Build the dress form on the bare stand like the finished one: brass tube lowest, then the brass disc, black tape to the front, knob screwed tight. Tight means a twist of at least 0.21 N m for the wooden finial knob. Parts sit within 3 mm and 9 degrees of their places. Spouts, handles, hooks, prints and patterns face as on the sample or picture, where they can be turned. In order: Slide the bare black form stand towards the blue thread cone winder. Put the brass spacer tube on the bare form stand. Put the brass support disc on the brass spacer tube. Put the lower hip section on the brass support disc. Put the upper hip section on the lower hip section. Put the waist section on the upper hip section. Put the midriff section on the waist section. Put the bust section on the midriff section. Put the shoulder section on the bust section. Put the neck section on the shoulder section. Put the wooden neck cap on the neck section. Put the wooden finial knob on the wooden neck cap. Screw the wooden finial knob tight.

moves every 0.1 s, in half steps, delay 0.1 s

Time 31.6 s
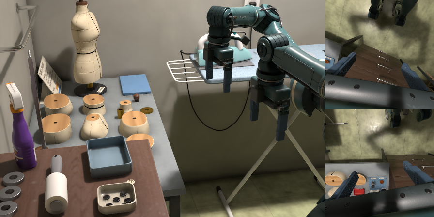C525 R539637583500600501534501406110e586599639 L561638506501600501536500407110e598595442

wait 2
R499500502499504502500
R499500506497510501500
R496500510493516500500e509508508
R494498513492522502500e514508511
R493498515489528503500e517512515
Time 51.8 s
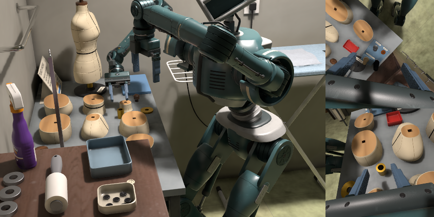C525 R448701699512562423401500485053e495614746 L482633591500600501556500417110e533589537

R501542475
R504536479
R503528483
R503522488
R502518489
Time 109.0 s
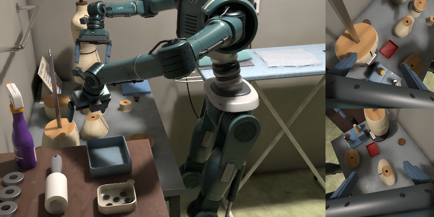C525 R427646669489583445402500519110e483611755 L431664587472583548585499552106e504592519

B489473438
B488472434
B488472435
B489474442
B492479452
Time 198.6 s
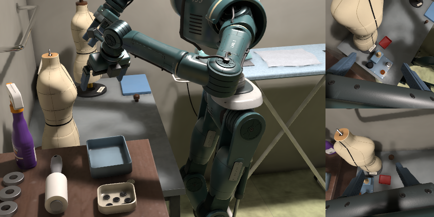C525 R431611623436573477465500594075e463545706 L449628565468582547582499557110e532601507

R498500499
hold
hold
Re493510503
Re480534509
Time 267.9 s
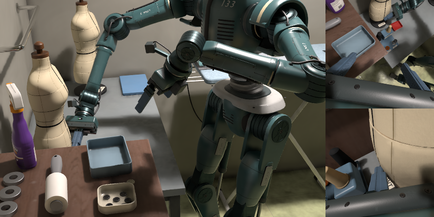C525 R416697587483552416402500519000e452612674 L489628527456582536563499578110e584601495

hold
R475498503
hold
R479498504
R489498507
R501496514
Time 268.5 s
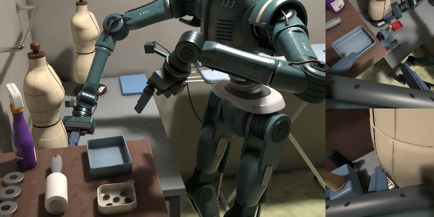C525 R414697587483552417402500520000e452612673 L489628527456582536563499578110e584601495

R514488527
R525478539
R534468551
R530456566
R526448572
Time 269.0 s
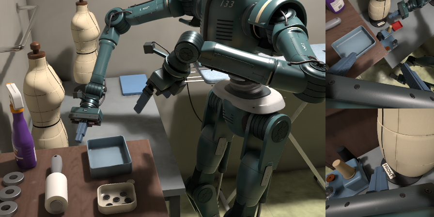C525 R420692598480553417403499523000e453609687 L488628527456582536563499578110e584601495

R524446571500500500540
R520448566500500500540
R517452560500498500540
R512464545498498499540
R508478526498500499540
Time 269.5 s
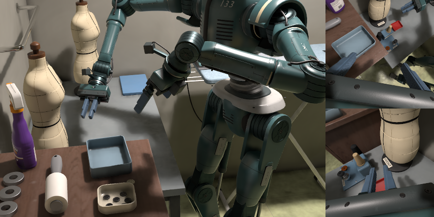C525 R426678616480552417403499523022e459597708 L488628527456582536563499578110e584601495

R504492512501500498540
R502498504501500498540
R500500500500500500535
hold
R498500499
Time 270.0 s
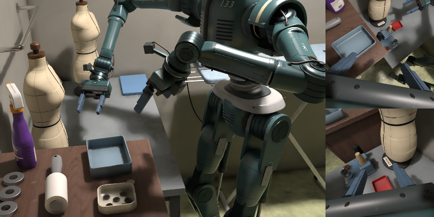C525 R427676618480553417403499523067e461594712 L488628527456582536563499578110e584601495

hold
R500500500
hold
hold
hold
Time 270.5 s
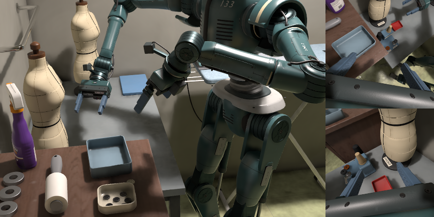C525 R426676618480553417403499523080e461594712 L488628527456582536563499578110e584601495

hold
hold
hold
hold
hold
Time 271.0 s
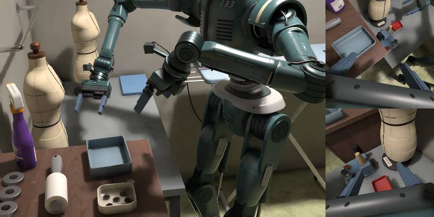C525 R426676618480553417403499523080e461594712 L488628527456582536563499578110e584601495

done
